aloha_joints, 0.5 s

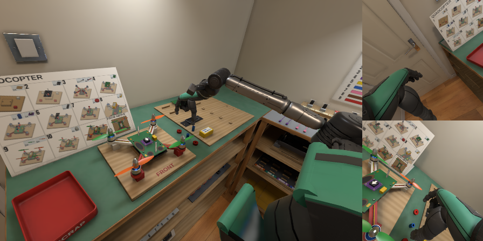R joints 117 99 -101 108 81 -60 13, 472 -481 991, 4 0 -100, 100 -4 4, 55, tips 15 -2 124, 15 94 125, 6 44 74, -10 40 66, -21 39 59. L joints 53 75 -14 130 74 -94 42, 432 286 1086, 1 0 -100, -100 1 -1, 96, tips 15 12 123, 21 -106 124, 4 -106 125, -13 -107 122, -28 -104 102. Torso joints 230. Base. Head -46 26. Camera 128 -66 1303, 56 -64 -52, -71 -70 10
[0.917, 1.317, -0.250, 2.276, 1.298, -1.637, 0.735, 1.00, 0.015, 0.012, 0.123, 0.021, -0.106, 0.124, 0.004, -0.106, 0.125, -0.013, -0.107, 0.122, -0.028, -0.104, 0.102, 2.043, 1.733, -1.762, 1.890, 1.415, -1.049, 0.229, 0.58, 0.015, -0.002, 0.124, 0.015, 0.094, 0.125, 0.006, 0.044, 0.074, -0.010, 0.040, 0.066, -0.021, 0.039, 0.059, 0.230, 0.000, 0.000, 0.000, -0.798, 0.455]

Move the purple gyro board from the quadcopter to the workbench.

[0.918, 1.317, -0.251, 2.276, 1.298, -1.638, 0.735, 1.00, 0.015, 0.012, 0.123, 0.021, -0.106, 0.124, 0.004, -0.106, 0.125, -0.013, -0.107, 0.122, -0.028, -0.104, 0.102, 1.994, 1.597, -1.725, 2.026, 1.304, -1.103, 0.529, 0.22, 0.015, 0.022, 0.124, 0.016, 0.071, 0.125, 0.006, 0.044, 0.074, -0.010, 0.041, 0.065, -0.021, 0.040, 0.059, 0.230, 0.000, 0.000, 0.000, -0.796, 0.455]
